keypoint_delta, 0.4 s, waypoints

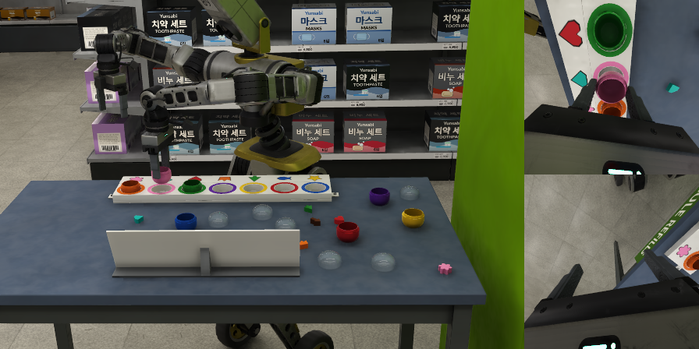R -484 606 2035, -1 100 0, 71 0 -70, 110. L -299 697 1741, 0 100 0, -28 0 -96, 53. Base. Camera 779, -1 38 92, 100 2 0

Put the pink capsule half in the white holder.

R500500501500500500501500500 L496510502502500504498500496 B499500500
